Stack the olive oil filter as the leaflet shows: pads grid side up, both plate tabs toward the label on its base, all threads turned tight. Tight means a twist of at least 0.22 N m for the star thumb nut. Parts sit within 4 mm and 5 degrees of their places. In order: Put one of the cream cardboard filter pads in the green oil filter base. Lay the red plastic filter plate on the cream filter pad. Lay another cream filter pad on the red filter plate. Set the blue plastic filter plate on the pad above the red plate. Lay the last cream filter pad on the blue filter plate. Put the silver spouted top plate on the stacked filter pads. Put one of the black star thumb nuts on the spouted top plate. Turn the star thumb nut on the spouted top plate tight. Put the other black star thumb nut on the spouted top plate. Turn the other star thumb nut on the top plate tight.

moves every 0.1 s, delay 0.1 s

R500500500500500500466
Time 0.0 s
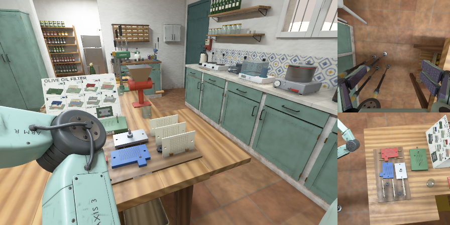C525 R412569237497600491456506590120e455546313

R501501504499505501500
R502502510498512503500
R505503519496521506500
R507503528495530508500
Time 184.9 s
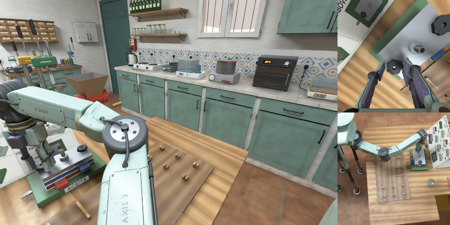C525 R394597352499600501596500528044e478555324

R500500500500442500500
R500500499500442500500
R500500500500442500500
R500500500500442500500
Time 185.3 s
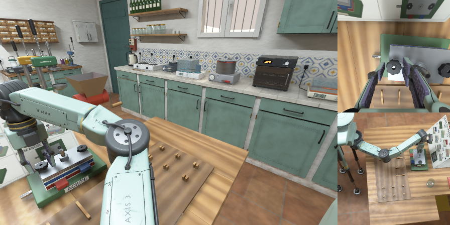C525 R393597352499600500545500589044e477558325

R500501500500441500500
R500501499500441500500
R500500500500441500500
R500500500500442500500
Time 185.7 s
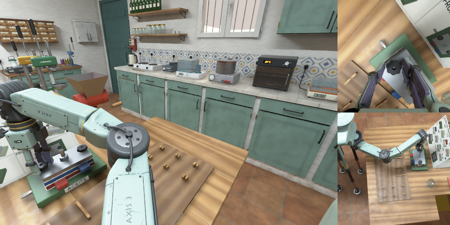C525 R394597352499600499463500593044e477561326

R500500500500443500500e498497499
R500500500500442500500
R500499500500441500500
R500500500500441500500
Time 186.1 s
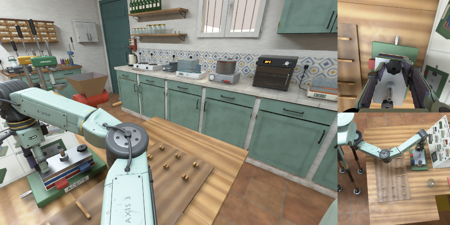C525 R394597352500600499407500536044e476561326

R500500500500443500500e499500500
R500500500501442500500e502492498
R500500500501441500500
R500500500500442500500
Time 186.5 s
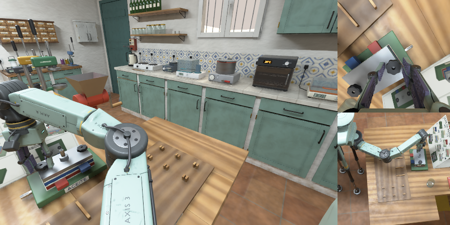C525 R394597352501600500410501456044e476560326

R500500501500453500500
R500500501500465500500
R500500500500481500500
hold
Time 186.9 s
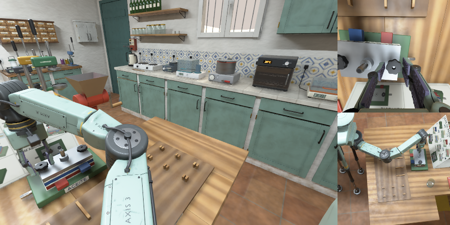C525 R394597352501600500443500418044e476561326

hold
R501500500500500500485
hold
R500500500
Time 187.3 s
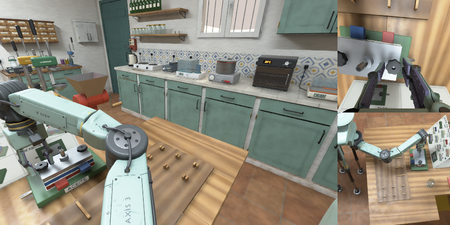C525 R394597352501600500444500417040e476561326

hold
hold
hold
R500500500500502500500
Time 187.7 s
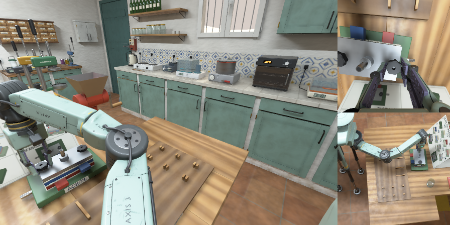C525 R394597352501600500444500417036e476561326

R500500500500512500504
R500500500500524500500
R500500500500540500500
R500500500500551500500
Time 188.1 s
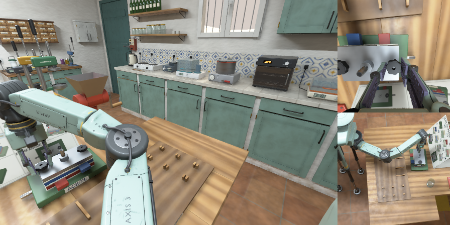C525 R394597352500600500421500438036e476561326

R500500500500558500500
R500500500500558500500
R500500500500559500500
R500500500500559500500
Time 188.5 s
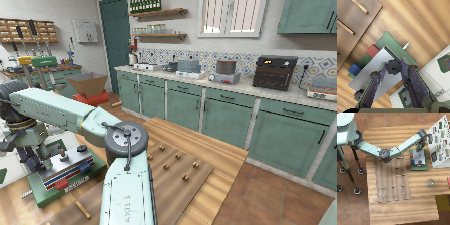C525 R394597352500600499401500515036e477558325

R500500500500559500500
R500500500500558500500
R500500500500559500500
R500500500499558500500
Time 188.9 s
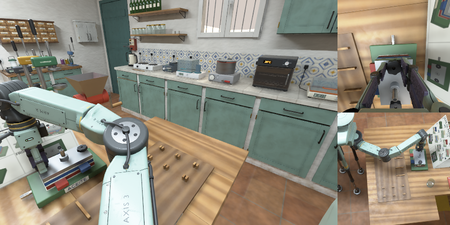C525 R394597352500600500444500583036e477555324

R500500500499560500500
R500500500500558500500
R500500500500558500500
R500500500499558500500
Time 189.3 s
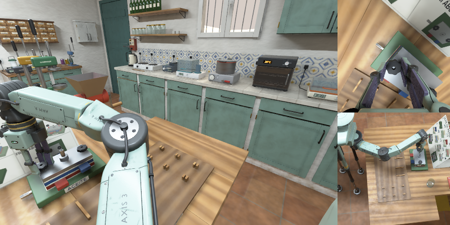C525 R394597352499600500524500597036e478552323

R500500500500558500500e500496498
R500500500500559500500
R500500500500558500500e500498499
R499500500500559500500e500503501
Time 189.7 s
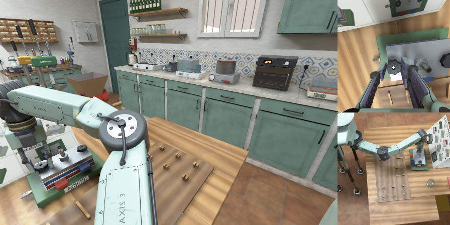C525 R394597352499600501588500547036e478549322

R499500500500558500500
R499500500500559500500e500499499
R500500500500558500500e500502501
R500500500500558500500
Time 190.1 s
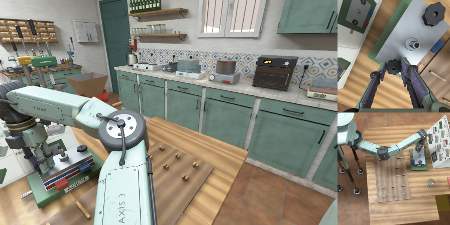C525 R394597352500600501594500467036e478550322

R500500500500558500500e499497498
R499500500500556500500e499502500
R499500500500546500500
R499500500500534500500
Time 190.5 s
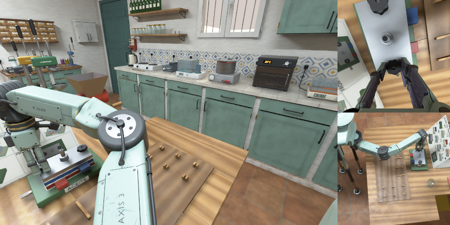C525 R394597352501600501546500411036e477550322

R499500500500519500500
hold
hold
hold
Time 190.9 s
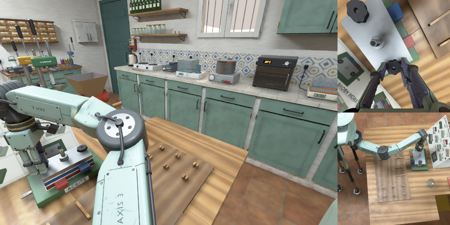C525 R394597352501600501530500404036e477549322

R499500500500500500510
R499500500500500500508
hold
hold
R501500500500493500500
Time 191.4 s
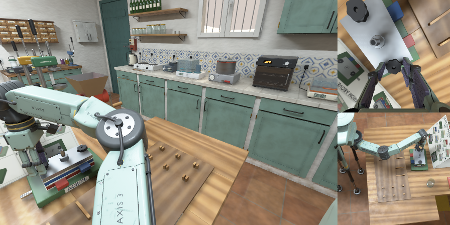C525 R393597352501600501529500404044e477549322

R501500500500482500500
R500500500500468500500
R500500500500455500500
R500500500500445500500
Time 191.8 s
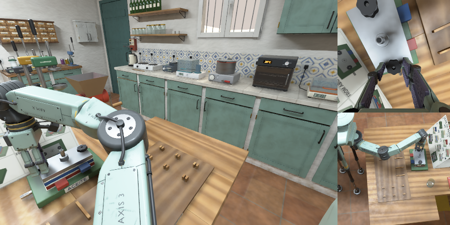C525 R393597352500600501558500419044e477551322

R500500500500442500500
R500501500500442500500
R500500500500442500500
R500500500500442500500
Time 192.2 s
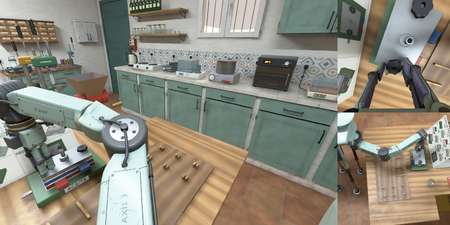C525 R394597352500600501599500487044e478555324

R500500500500442500500
R500501500500442500500
R499500500500441500500
R499500500500442500500
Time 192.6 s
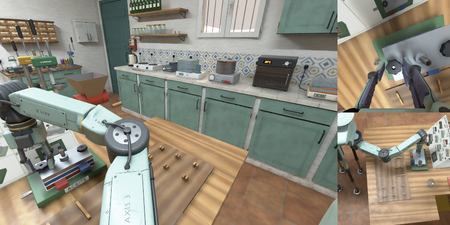C525 R394597352499600500577500564044e477558325

R500500500500442500500
R500501500500442500500
R500500500500442500500
R500500499500442500500
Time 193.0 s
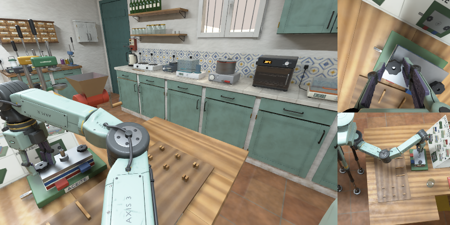C525 R393597352499600500504500600044e477561326

R500500499500442500500e500497499
R500500500500441500500
R501499501500442500500
R500500500500441500500
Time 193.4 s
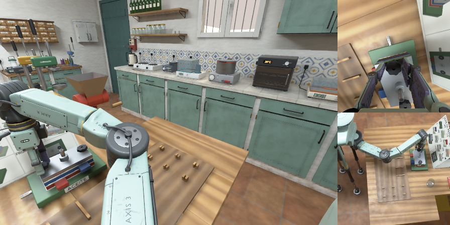C525 R393597352500600499430500571044e476561326

R500500500500442500500e499497499
R500500500500442500500
R501499500500442500500
R500501500500441500500
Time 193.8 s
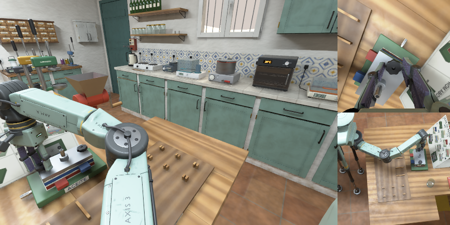C525 R394597352500600499400500496044e476561326

R500501500500442500500
R500500500500448500500
R500500500500459500500
R500500501500473500500
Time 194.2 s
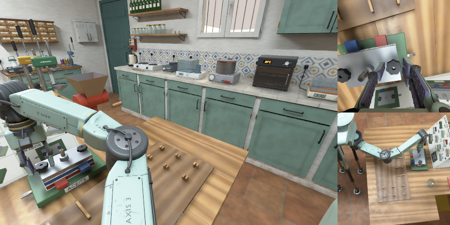C525 R394597352501600500431500428044e475563326

R500500501500488500500
hold
hold
R500500500501500500485
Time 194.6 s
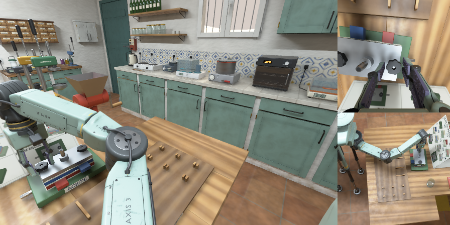C525 R394597352501600500444500417044e475563326

hold
R500500500500500500500
hold
hold
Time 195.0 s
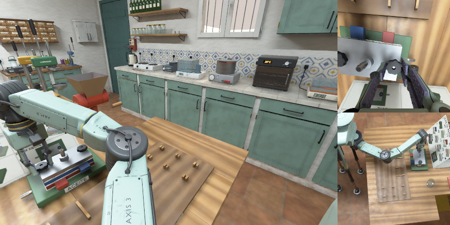C525 R394597352501600500444501417036e475563326

hold
R500500500500506500500
R500500500500517500504
R500500500500531500500
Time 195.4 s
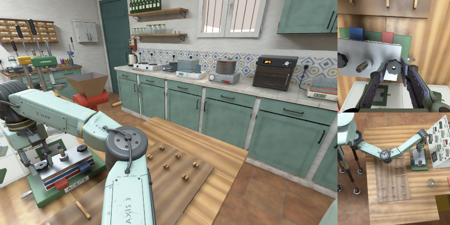C525 R394597352501600500436501423036e475563326

R500500500500545500500
R500500500500554500500
R500500500500557500500
R500500500500556500500
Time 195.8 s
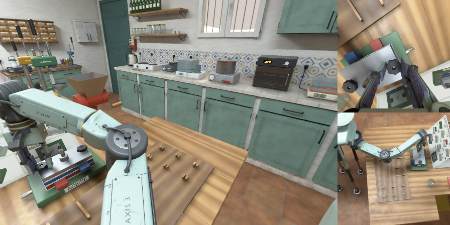C525 R394597352501600500402501482036e476561326

R500500500500557500500
R499500499500557500500e502490497
R499500500500556500500
R499500500500556500500
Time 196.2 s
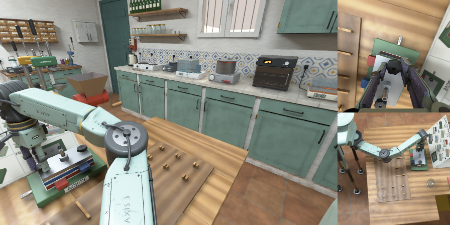C525 R394597352500600499419501559036e477557325

R499500500500557500500
R499500500500557500500
R499500500500556500500
R499500500500557500500
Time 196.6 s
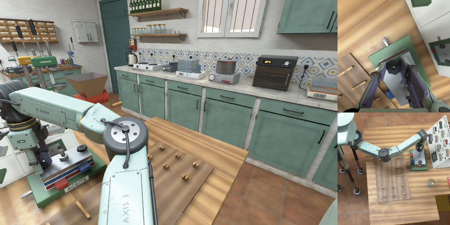C525 R394597352499600499486501599036e477554324

R499500500500557500500
R499500500500557500500
R499500500500556500500
R499500500500557500500
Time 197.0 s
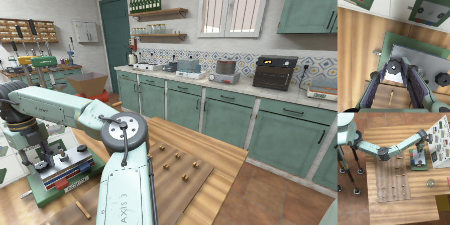C525 R394597352499600500562501579036e478551322

R499500500500557500500e500499500
R499500500500557500500
R499500500500557500500e499498499
R499500500500550500500e499503501
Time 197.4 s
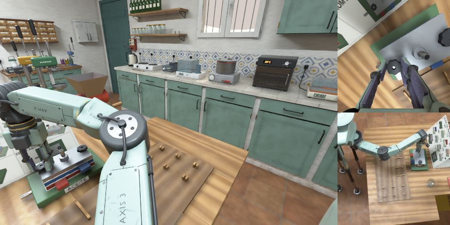C525 R393598352499600501600501510036e478550322

R500500500500540500500
R500500500500526500500
R500500500500512500500
hold
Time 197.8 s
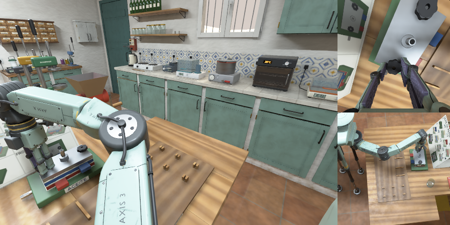C525 R394598352500600501595501470036e478550322

hold
R500500500500510500490
R500500500500520500500
R500500500500525500500
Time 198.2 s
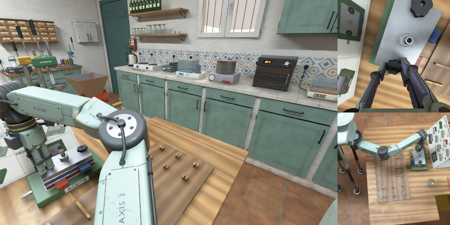C525 R394598352500600501590501457036e478549322

R500500500500526500500e499500500
R500500500500526500500e499507503
R500500500500525500500
R500500500500516500500e499504502
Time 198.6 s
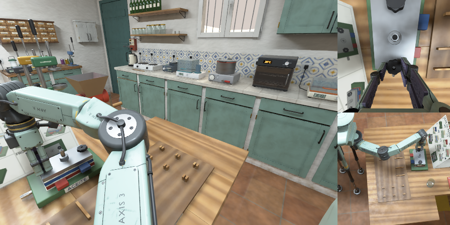C525 R394597352500600501570501429035e478550322

hold
R500500500500502500500
hold
R500500500500501500510
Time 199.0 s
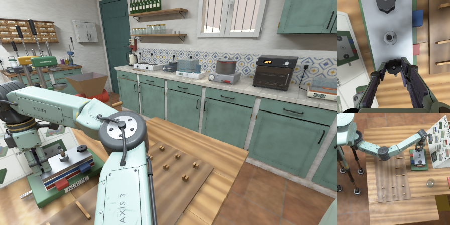C525 R394598352500600501566500425035e478551322

hold
hold
hold
R500499500
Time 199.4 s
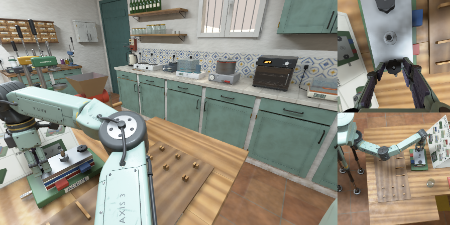C525 R394598352500600501566500425046e478551322

R500494500
R500488500
R501479498501499501500
R503472496504497503500
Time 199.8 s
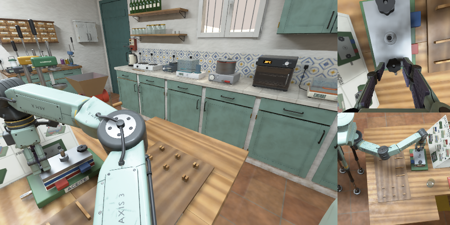C525 R394593352500600501566501425046e477549321

R507468491508492505500e522491498
R512467487512487508500e535501503
R517470481518482511500e549505504
R520473478522479512500e556509502
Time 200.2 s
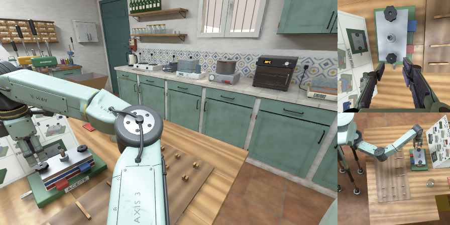C525 R398580347487598518576521439046e491547322

R520476477523479511500e552513501
R519478479522481510500e546512498
R515483482518484507500
R511488487514489505500
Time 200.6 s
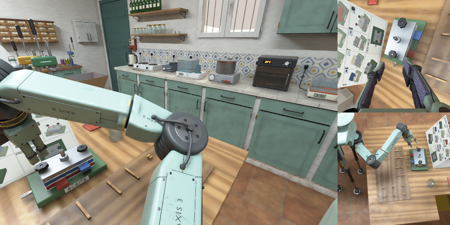C525 R406570338466585541584547472046e510551321

R505494493507494502500
hold
hold
hold
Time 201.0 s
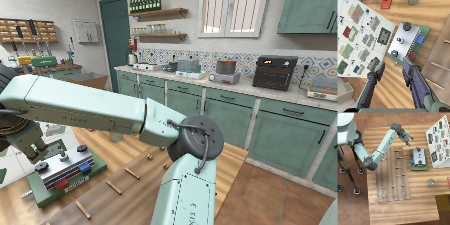C525 R407569336462581544584550480046e514552320

hold
hold
hold
hold
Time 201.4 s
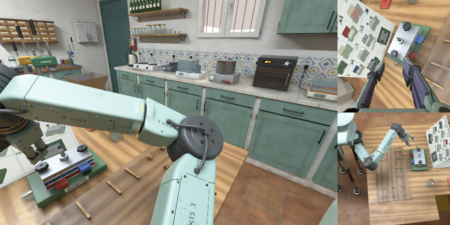C525 R407569336462582544584550480046e514552320

hold
hold
hold
hold
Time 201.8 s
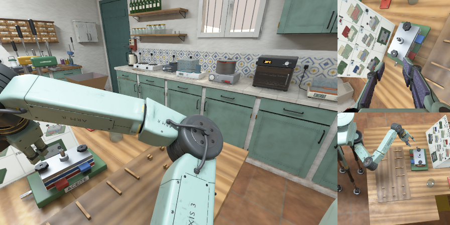C525 R407569336462582544584550480046e514552320

done
